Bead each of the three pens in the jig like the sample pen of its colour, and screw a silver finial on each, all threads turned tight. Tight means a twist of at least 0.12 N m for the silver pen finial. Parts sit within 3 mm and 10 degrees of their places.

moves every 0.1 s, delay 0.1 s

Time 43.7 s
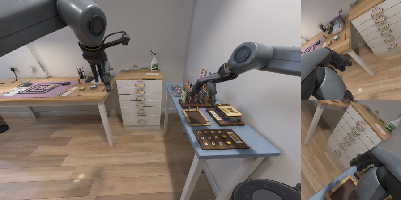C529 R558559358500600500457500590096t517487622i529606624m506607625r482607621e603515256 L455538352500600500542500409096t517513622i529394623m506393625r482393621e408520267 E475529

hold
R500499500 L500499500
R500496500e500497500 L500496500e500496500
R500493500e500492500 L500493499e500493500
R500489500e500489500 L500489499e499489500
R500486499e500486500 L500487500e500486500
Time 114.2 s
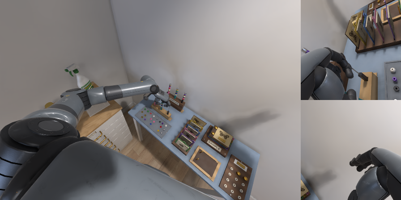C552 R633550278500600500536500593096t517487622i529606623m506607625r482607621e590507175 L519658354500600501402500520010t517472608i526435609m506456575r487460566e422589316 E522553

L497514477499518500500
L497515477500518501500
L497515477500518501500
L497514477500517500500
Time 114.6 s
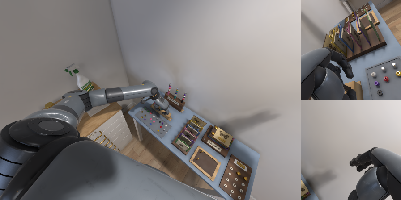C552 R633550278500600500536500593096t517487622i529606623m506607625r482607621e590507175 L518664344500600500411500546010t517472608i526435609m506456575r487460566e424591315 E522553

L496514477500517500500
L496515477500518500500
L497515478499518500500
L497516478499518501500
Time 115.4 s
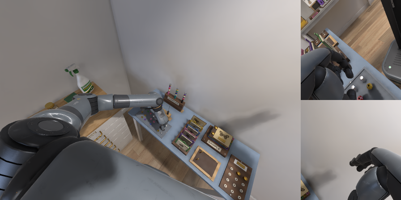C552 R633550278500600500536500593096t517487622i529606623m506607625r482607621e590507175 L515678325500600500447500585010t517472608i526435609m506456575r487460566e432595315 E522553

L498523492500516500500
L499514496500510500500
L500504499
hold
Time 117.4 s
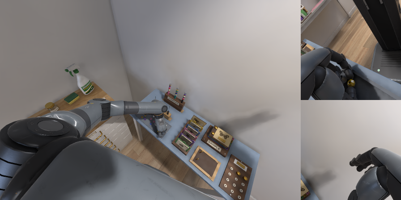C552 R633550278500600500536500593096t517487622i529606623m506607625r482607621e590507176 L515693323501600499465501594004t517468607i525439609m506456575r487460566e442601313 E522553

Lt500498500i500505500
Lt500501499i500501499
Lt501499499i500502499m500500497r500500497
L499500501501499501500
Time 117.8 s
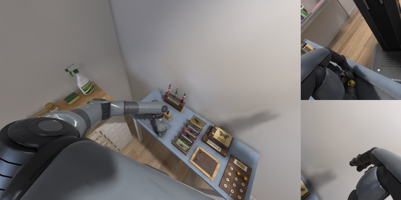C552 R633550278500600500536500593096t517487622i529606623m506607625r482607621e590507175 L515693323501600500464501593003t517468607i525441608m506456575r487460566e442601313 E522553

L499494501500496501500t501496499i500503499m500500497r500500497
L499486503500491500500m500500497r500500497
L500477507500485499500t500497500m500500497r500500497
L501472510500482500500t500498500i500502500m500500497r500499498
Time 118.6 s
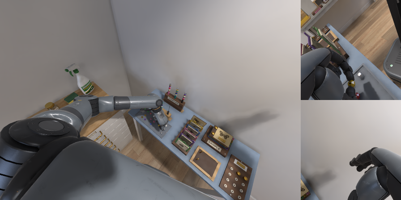C552 R633550278500600500536500593096t517487622i529606623m506607625r482607621e591507175 L516677330500600500432500573002t517468607i525442609m506456568r487459560e428594315 E522553

L503480524500481499500
L503480524500481499500
L503480524500481500500
L503481525500481500500
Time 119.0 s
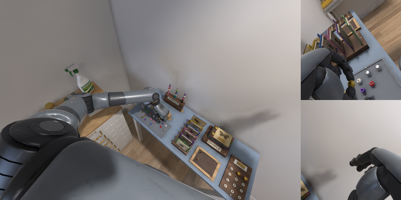C552 R633550278500600500536500593096t517487622i529606623m506607625r482607621e590507175 L517668340500600500414500551002t517468607i525442609m506456568r487459560e424591315 E522553

L503480525500481500500
L503481524500482500500
L503480525500481500500
L503480524501481500500
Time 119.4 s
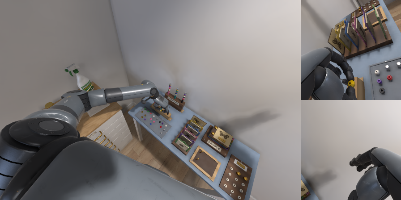C552 R633550278500600500536500593096t517487622i529606623m506607625r482607621e590507175 L518660351500600499403500524002t517468607i525442609m506456568r487459560e422589316 E522553

L503480524501481499500
L503480524500481499500
L503481524500481500500
L503485519500486500500
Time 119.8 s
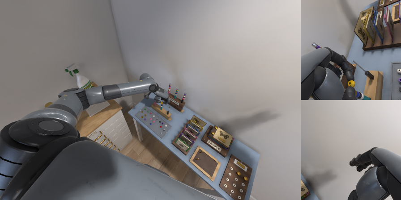C552 R633550278500600500536500593096t517487622i529606623m506607625r482607621e590507175 L520651362500600500400500495002t517468607i525442609m506456568r487459560e421587317 E522553

L502493509500493500500
hold
hold
L499500499
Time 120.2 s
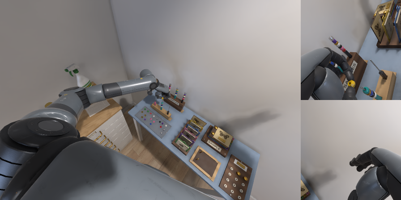C552 R633550278500600500536500593096t517487622i529606623m506607625r482607621e590507175 L520648366500600500401500486002t517468607i525442609m506456568r487459560e422587317 E522553

L498504497
L497510494e497500498
L498512494
L501508499
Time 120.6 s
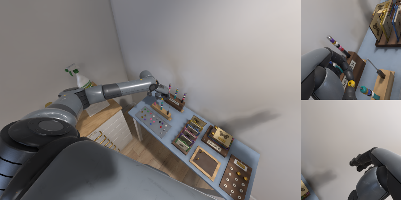C552 R633550278500600500536500593096t517487622i529606623m506607625r482607621e590507175 L519651364500600500401500486002t517468607i525442609m506456568r487459560e421587316 E522553

L503506501
L503505503
L502506502
L501507501
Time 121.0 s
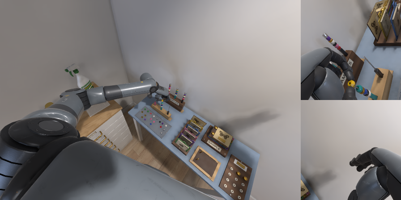C552 R633551278500600500536500593096t517487622i529606623m506607625r482607621e590507175 L520654365500600500401500486002t517468607i525442609m506456568r487459560e423589316 E522553

L499509500
L499509500
L500506499
hold
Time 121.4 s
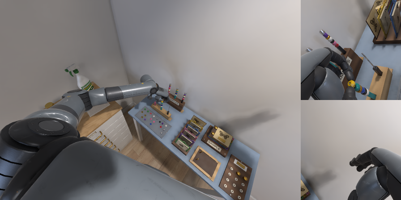C552 R633551278500600500536500593096t517487622i529606623m506607625r482607621e590507175 L520658365500600500401500486002t517468607i525442609m506456568r487459560e424590316 E522553

hold
hold
L499500501
Lt501499499m500500501
Lt500499500i500501500m500500501
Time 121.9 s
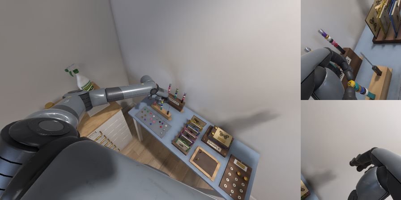C552 R633551278500600500536500593096t517487622i529606623m506607625r482607621e590507175 L520658365500600500401500486002t517468607i525442609m506456568r487459560e424590316 E522553

Lt500501500i500499500m500500499
Lt500501500i500498500m500500499
Lt500502500i500498500
Lt500503500i500497500
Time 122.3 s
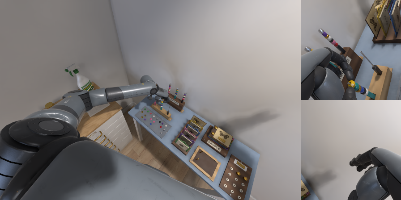C552 R633551278500600500536500593096t517487622i529606623m506607625r482607621e590507175 L520658365500600500401500486004t517469608i525440609m506456568r487459560e424590316 E522553

Lt500505500i500495500m500500501r500500501
Lt500503500m500500504r500501503
Lm500500505r500501505
Lm500500505
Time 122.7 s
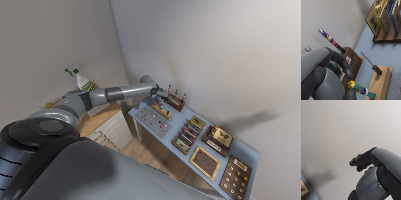C552 R633551278500600500536500593096t517487622i529606623m506607625r482607621e590507175 L520658365500600500401500486011t517473607i526435609m506456570r487460563e424590316 E522553

L498497499r500500503
L490485497500501500500m500500502
L480477494500502500500
L469494492500503500500
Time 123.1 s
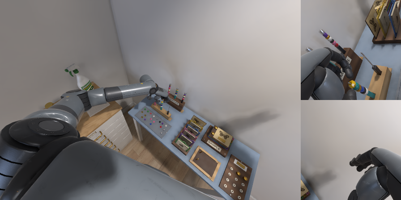C552 R633551278500600500536500593096t517487622i529606623m506607625r482607621e590507175 L517654364500600500401500487011t517473608i526435609m506457574r487460566e418587315 E522553

L462520490500503500500
L461534490500503500500
L463538490500503500500
L465540491500503500500
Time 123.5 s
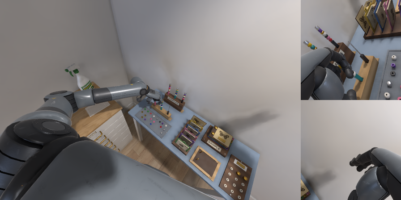C552 R633550278500600500536500593096t517487622i529606623m506607625r482607621e591507175 L502662360500600500400500491011t517473608i526435609m506457575r487460566e409587309 E522553

L468543492
L476546494499502500500
L484546496499503500500
L492529498
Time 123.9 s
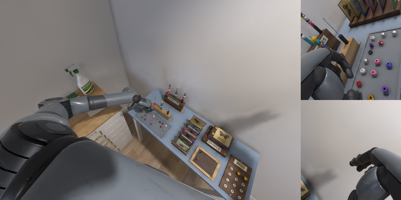C552 R633550278500600500536500593096t517487622i529606623m506607625r482607621e591507175 L490681357501600500400501495011t517473608i526435609m506457575r487460566e409592305 E522553

L498510499
L501500500501500501500
hold
hold
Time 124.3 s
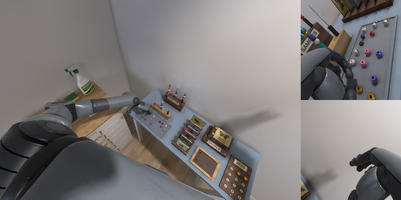C552 R633551278500600500536500593096t517487622i529606623m506607625r482607621e590507175 L488686356500600500400500496011t517473608i526435609m506457575r487460566e410593304 E522553

L499500500
hold
L500503500
L501509500
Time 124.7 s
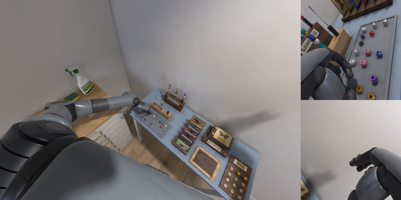C552 R633551278500600500536500593096t517487622i529606623m506607625r482607621e590507175 L488686356500600500400500496011t517473608i526435609m506457575r487460566e410593304 E522553

L501512499
L501512500
L500510500
L500507500
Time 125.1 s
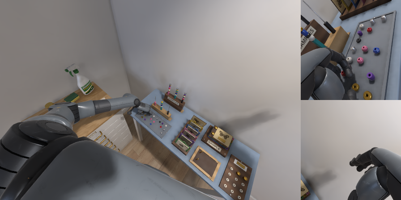C552 R633551278500600500536500593096t517487622i529606623m506607625r482607621e590507175 L489691356500600500400500496011t517473608i526435609m506457575r487460566e413596304 E522553

L500504500
L500502500
hold
hold
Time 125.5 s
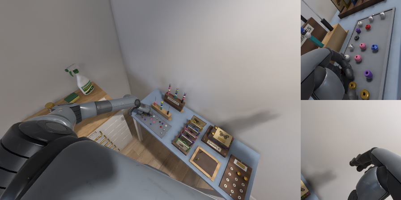C552 R633551278500600500536500593096t517487622i529606623m506607625r482607621e590507175 L488693356500600500400500496011t517473608i526435609m506457575r487460566e413596304 E522553

Lt501497500i500503500
Lt501495500i500505500
Li499505500
Lt500497500i500506500
Li500506500
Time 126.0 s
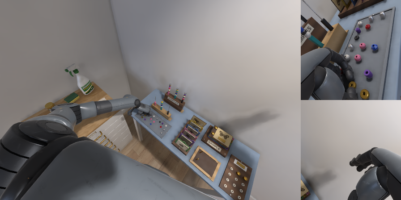C552 R633551278500600500536500593096t517487622i529606623m506607625r482607621e590507175 L488693356500600500400500496003t518468608i525441609m506457575r487460566e413596304 E522553

Lt500499500i500506500
Lt500501499i500501498
Lt501498498i500502497m500500498r500500498
L500500500t501497498m500500497r500500497
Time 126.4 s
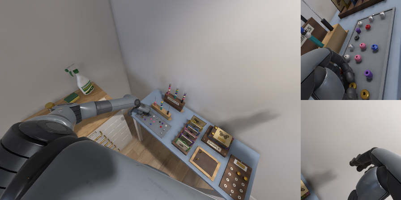C552 R633551278500600500536500593096t517487622i529606623m506607625r482607621e590507175 L488693356500600500400500496003t517469607i525444608m506456574r487460566e413596304 E522553

L500495500t501495499i500504499m500500497r500500497
L500488500t500496499m500500497r500500497
L501472500500498500500m500500497r500500497
L502458502m500500497r500500497e481478504
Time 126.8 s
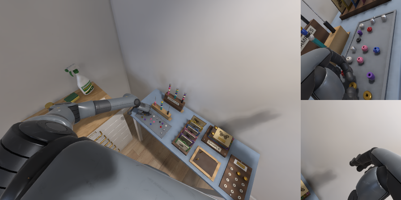C552 R633551278500600500536500593096t517487622i529606623m506607625r482607621e590507175 L489687356500600500400500495002t517469608i525444609m506456570r487460562e410594304 E522553

L505453505500498500500m500500497r500500497
L510454510499497500500
L516457516499497500500m500500497r500499499
L521461522500498500500
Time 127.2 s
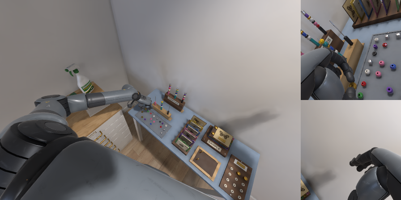C552 R633550278500600500536500593096t517487622i529606623m506607625r482607621e591507175 L493667361500600500400500491002t517469608i525444609m506456567r487460559e407585308 E522553

L524466525500498500500
L526468527500497499500m500499499r500499499
L527470527500497499500
L525473526500498500500
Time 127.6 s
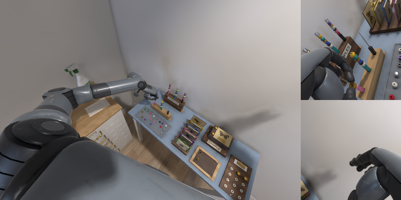C552 R633550278500600500536500593096t517487622i529606623m506607625r482607621e590507175 L504652372500600500401500487003t517469608i525444609m506456565r487458558e414583315 E522553

L516484516
L506495506
L500500500
hold
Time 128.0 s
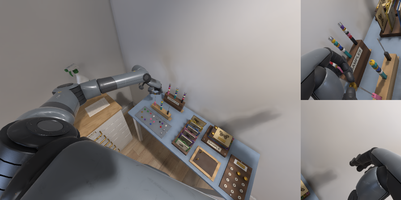C552 R633550278500600500536500593096t517487622i529606623m506607625r482607621e590507175 L508648376500600500401500486003t517469608i525444609m506455565r487458558e418583318 E522553

hold
hold
L499505496
L499509493
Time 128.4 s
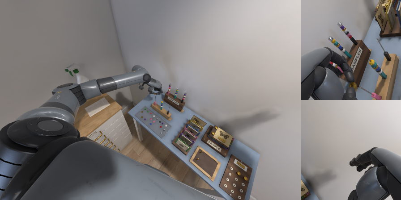C552 R633550278500600500536500593096t517487622i529606623m506607625r482607621e590507175 L508649376500600500401500486003t517469608i525444609m506455565r487458558e418583317 E522553

L500509496
L502506500
L502506502
L502506503
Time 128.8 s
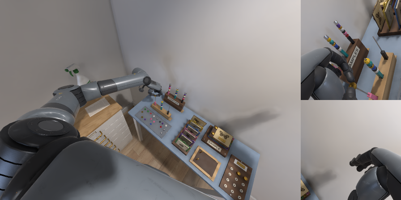C552 R633550278500600500536500593096t517487622i529606623m506607625r482607621e591507175 L508652375500600500401500486003t517469608i525444609m506455565r487458558e419585317 E522553

L502506502
L500510500t501495499i500505498
L499519499
L499528499
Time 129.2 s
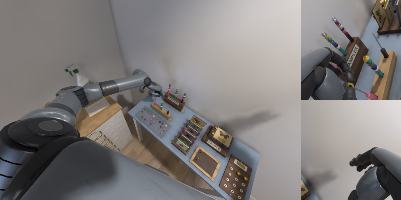C552 R633550278500600500536500593096t517487622i529606623m506607625r482607621e590507176 L509656376500600500401500486000t518468607i525447608m506455565r487458558e421586317 E522553

L499535500e509510498
L501531501i500502499m500500501
L500521501i500501500r500500501
L499512499i500501500m500500502
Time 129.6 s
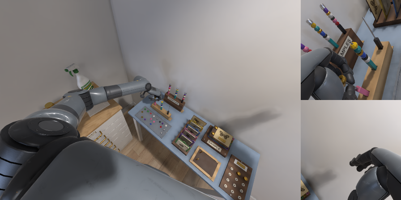C552 R633550278500600500536500593096t517487622i529606623m506607625r482607621e590507175 L508669375500600500401500486000t518464607i524449607m506455565r487458558e424590316 E522553

Lt500498500i500502500
Lr500500501
hold
L500501501t500498499i500503498
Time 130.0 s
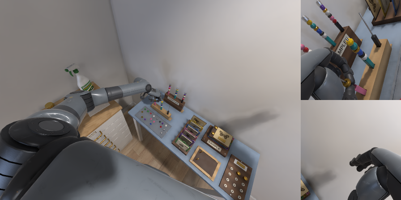C552 R633550278500600500536500593096t517487622i529606623m506607625r482607621e590507175 L508670375500600500401500486000t517464607i524449608m506455567r487458559e425591316 E522553

Li500503499
Lt501497499
Li500503499m500500499r500500499
hold
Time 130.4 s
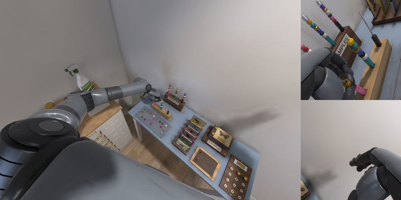C552 R633550278500600500536500593096t517487622i529606623m506607625r482607621e590507175 L508670375500600500401500486000t517464607i524449608m506455566r487458559e425591316 E522553

hold
hold
Lt500499500i500501500
Lt500501500i500499500
hold
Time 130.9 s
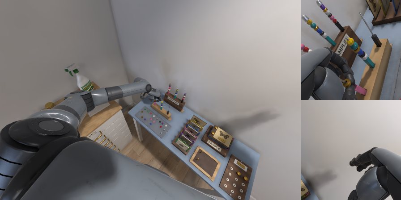C552 R633550278500600500536500593096t517487622i529606623m506607625r482607621e590507175 L508670375500600500401500486000t517464607i524449609m506455566r487458559e425591316 E522553

Lt500502500i500498500
L500500500t500503500i500497500
Lt500505500i500493500m500500501r500500501
Lt500509501i501488500m500501505r500501504
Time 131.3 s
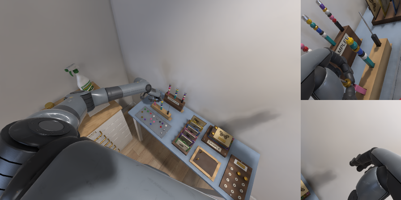C552 R633550278500600500536500593096t517487622i529606623m506607625r482607621e590507175 L508670375500600500401500486001t517468607i525445608m506455566r487458559e425591316 E522553

Lt500506501m500501507r500501505
Lt500502500r500501505
Lm500500504r500501504
hold
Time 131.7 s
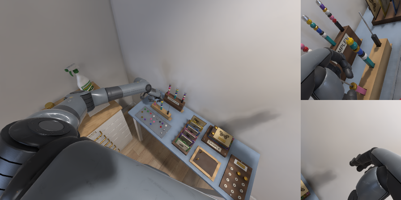C552 R633550278500600500536500593096t517487622i529606623m506607625r482607621e590507175 L508670375500600500401500486011t517473608i526435608m506456573r487460565e425591316 E522553

hold
Lr500500501
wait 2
L500480500500498500500m500500501
L499461498500497500500
L497458488500497500500
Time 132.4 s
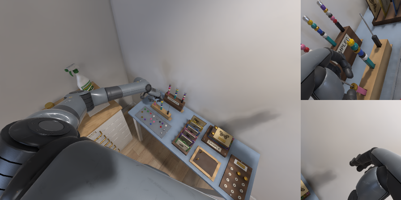C552 R633550278500600500536500593096t517487622i529606623m506607625r482607621e590507175 L508664375500600500401500484010t517472607i526435608m506457575r487460567e421588316 E522553

L494469477500497500500
L492491468500497500500
L491514463499497500500
L492529464499496500500
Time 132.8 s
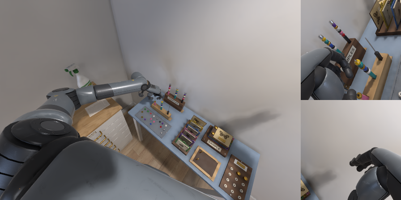C552 R633550278500600500536500593096t517487622i529606623m506607625r482607621e591507175 L506656365500600501402500480010t517472607i526435608m506456575r487460567e411586311 E522553

L494536469500496500500
L498541478500497500500
L502545487500497500500
L505546498500497500500
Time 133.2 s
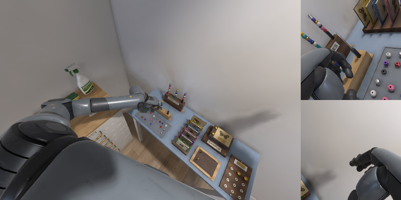C552 R633550278500600500536500593096t517487622i529606623m506607625r482607621e591507175 L504671353500600500403500474010t517472607i526435608m506456575r487460567e410594303 E522553

L507543505500497500500
L505526506
L502509502
hold
